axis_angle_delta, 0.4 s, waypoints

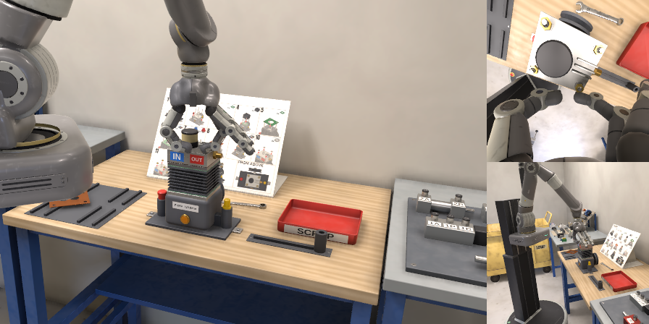R 431 153 997, 3 -1 -100, 92 -40 3, 18, tips 0 -21 158, 30 125 157, 0 20 160, -30 125 157. Base. Camera 46 -879 1354, 42 85 -33, 90 -43 4

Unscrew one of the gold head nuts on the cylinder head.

position: 1.9 1.1 0.0; rotation: 0.29 0.81 -0.52 0.6; gripper: 1.8; thumb: 0.0 -0.1 0.0; middle: 0.0 0.0 0.0
base: 0.0 0.0 0.0
